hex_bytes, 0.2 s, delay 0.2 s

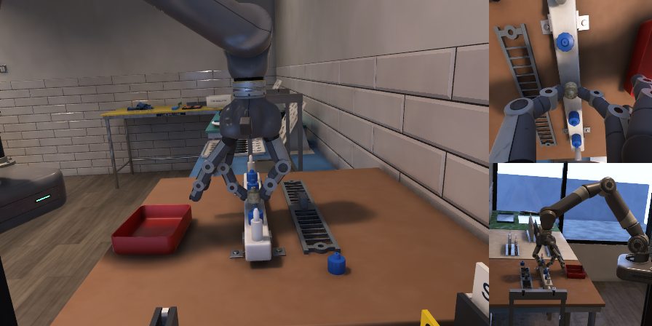R 7 220 640, 0 100 0, -99 0 14, 18, tips 0 -21 175, 30 107 170, 0 20 177, -30 107 170. Camera 296, -1 25 97, 100 5 0

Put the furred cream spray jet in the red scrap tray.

81E86573E80280181CF97800800800800800800800800800800800800
